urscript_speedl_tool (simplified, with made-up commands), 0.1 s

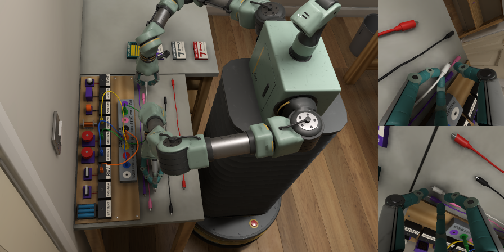R -21 1245 968, -1 100 4, 11 4 -99, 29, tips 0 -37 146, 13 8 146, -13 7 147. L 32 1268 545, 9 72 -69, 8 -70 -71, 22, tips 0 37 147, 9 -5 147, -9 -5 147. Base. Camera 1297, 10 85 52, 99 -12 0

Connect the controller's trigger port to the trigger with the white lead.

right: speedl(in_tool([0.000, 0.000, 0.000, 0.00, 0.00, 0.00]), a=5)
right: rq_move(202)
right: set_thumb([0.000, 0.000, 0.000])
right: set_index([0.000, 0.000, 0.000])
right: set_middle([0.000, 0.000, 0.000])
left: speedl(in_tool([0.000, -0.005, 0.001, -0.26, -0.01, -0.01]), a=5)
left: rq_move(215)
left: set_thumb([0.000, 0.000, 0.000])
left: set_index([0.000, 0.000, 0.000])
left: set_middle([0.000, 0.000, 0.000])
set_base([0.000, 0.000, 0.00])
